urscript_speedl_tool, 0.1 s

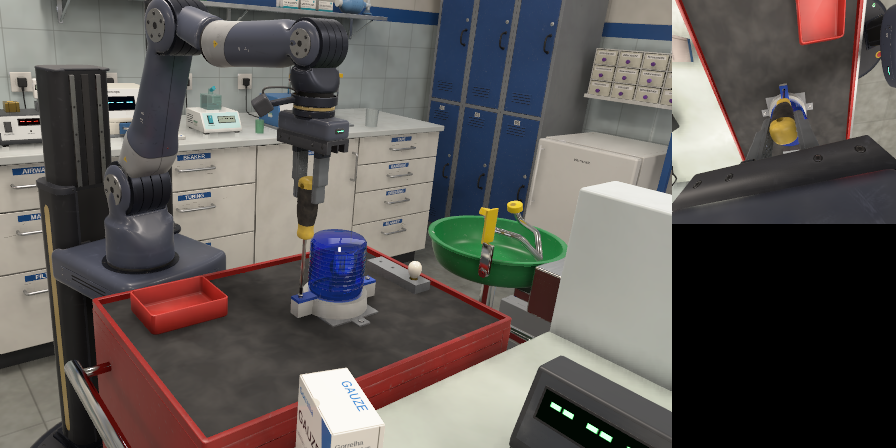R -25 251 874, 0 100 1, -72 -1 70, 31. Camera 1358, 2 33 95, 100 -7 0

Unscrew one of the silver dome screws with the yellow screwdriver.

speedl(in_tool([0.002, 0.003, 0.000, 0.01, 0.03, -2.19]), a=5)
rq_move(205)
